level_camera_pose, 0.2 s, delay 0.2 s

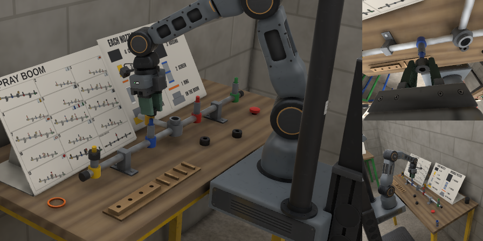R -47 653 1538, 15 98 -11, 58 0 81, 29. Base. Camera 798, 2 41 91, 100 -5 0
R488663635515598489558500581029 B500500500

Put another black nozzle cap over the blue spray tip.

R488667634515598489558500581000
